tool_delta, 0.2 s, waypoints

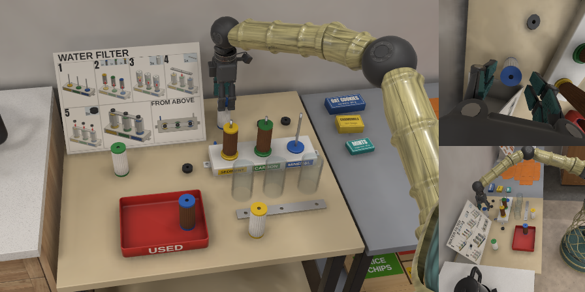R 38 1018 1261, 0 100 0, 17 0 -99, 66. Camera 1132, 2 70 72, 100 -2 0

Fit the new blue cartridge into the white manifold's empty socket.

R500498525500500500500
